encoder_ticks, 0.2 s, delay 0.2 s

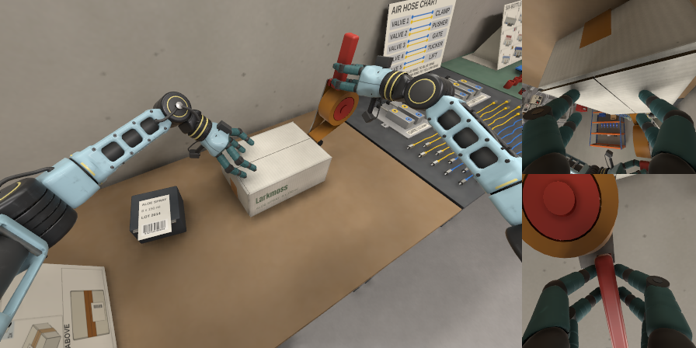R joints 58 44 -46 78 86 -29 -100, 729 -209 298, 82 53 -22, -49 84 23, 16, tips 18 -20 130, 19 12 130, -19 18 131, -19 -14 129. L joints 66 28 -65 68 -77 66 31, 587 39 136, 5 -70 -71, 100 8 0, 78, tips 19 48 131, 19 -47 131, -19 -48 131, -19 48 131. Torso joints 751. Base. Head 0 49. Camera 132 -2 589, 66 0 -75, 0 -100 0
2712,2547,1529,2932,3031,1714,913,16,18,-20,130,19,12,130,-19,18,131,-19,-14,129,2800,2371,1304,2817,1171,2804,2404,78,19,48,131,19,-47,131,-19,-48,131,-19,48,131,751,0,0,2048,2048,2602

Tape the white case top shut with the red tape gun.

2741,2529,1540,2848,3113,1683,790,1,19,2,121,19,-9,117,-19,-13,113,-19,10,116,2794,2370,1302,2816,1169,2797,2406,86,20,50,131,19,-52,131,-19,-48,131,-19,48,131,750,0,0,2048,2047,2602
